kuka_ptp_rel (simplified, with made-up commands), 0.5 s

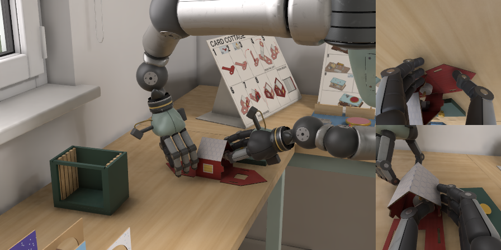R joints -16 6 -39 115 35 -28 68, 507 -39 43, 91 13 -40, 22 -96 17, 0, tips 0 -6 144, 23 6 146, 0 8 147, -23 6 146. L joints 88 6 -117 55 -69 29 -61, 577 65 27, -24 -12 -96, 91 -38 -18, 56, tips 0 38 145, 23 -36 147, 0 -36 147, -23 -36 147. Torso joints 724. Base. Camera -248 1003 550, 61 -72 -32, -77 -64 -1

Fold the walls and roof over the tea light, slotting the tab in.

R: PTP_REL {A1 -0.35, A2 0.32, A3 0.78, A4 0.85, A5 -1.74, A6 -0.80, A7 2.98}
L: PTP_REL {A1 0.02, A2 0.09, A3 0.08, A4 0.19, A5 0.01, A6 -0.12, A7 0.09}
L: GRIP(55.2)
L: SET_ring({ring_x 0.0, ring_y 0.1, ring_z -1.0})
